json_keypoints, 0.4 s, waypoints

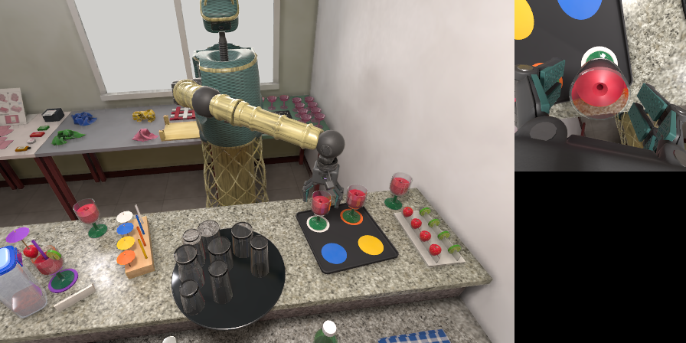R 843 303 1237, 0 0 -100, -41 -91 0, 97. Base. Camera 1573 9 1954, -79 7 -61, 11 99 -2
{"arm": {"points": [843.5, 304.0, 1356.5, 867.4, 356.6, 1236.2, 819.0, 250.3, 1236.8]}, "base": [0.0, 0.0, 0.000]}

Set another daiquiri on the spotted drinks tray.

{"arm": {"points": [838.2, 253.6, 1392.7, 864.3, 304.2, 1272.1, 812.6, 199.6, 1273.4]}}
